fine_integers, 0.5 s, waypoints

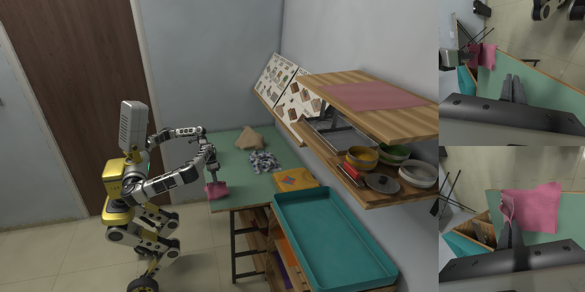R 481 -71 859, 9 -48 -87, -16 86 -49, 3. L 448 197 851, 0 -77 -64, 0 64 -77, 3. Base. Camera 359 -1208 1826, 12 84 -53, 99 -17 -5
48093,-7102,85852,-2834,29800,-7766,340,44793,19716,85081,-20,-28455,13302,293,0,0,0

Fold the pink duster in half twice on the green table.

47328,-3600,82790,-2687,28619,-10864,591,44816,20517,84924,-23,-28227,13744,646,18,1,0
